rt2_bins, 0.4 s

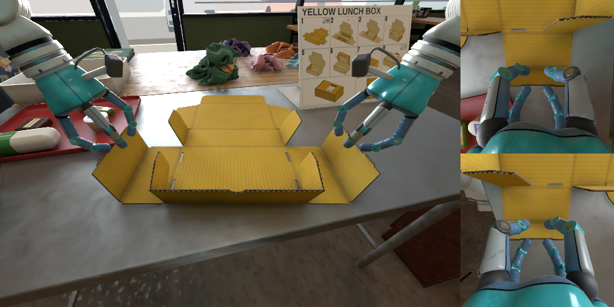R 424 -231 91, 1 31 -95, 71 -67 -21, 34, tips 0 -24 123, 24 0 124, 0 23 121, -22 0 121. L 424 213 90, 1 -30 -95, -71 -67 21, 35, tips 0 24 123, 25 0 124, 0 -24 121, -23 0 121. Base. Head 0 42. Camera 156 0 292, 74 0 -67, 0 -100 0

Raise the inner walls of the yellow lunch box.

0 128 89 127 149 127 127 195 128 128 128 128 128 128 128 128 129 126 128 130 128 168 127 107 130 129 196 128 128 128 128 128 128 128 128 130 126 128 129 128 128 128 128 128
